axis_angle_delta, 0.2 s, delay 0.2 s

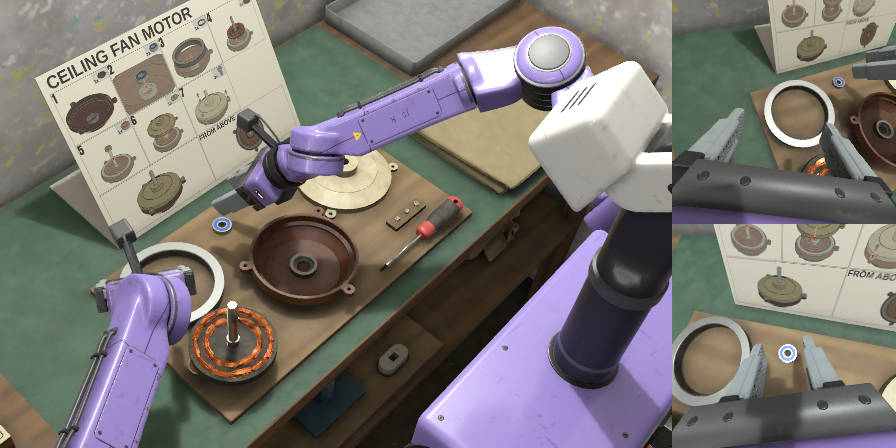R 651 -94 923, 62 23 -75, 35 -94 1, 46. L 582 133 967, 61 -38 -70, -53 -85 0, 94. Base. Camera -27 532 1924, 39 -53 -75, -74 -66 8

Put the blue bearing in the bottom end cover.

right position: 1.9 0.7 -4.3; rotation: -0.01 0.40 -0.92 6.2
left position: 0.0 0.0 0.0
base: 0.0 0.0 0.0
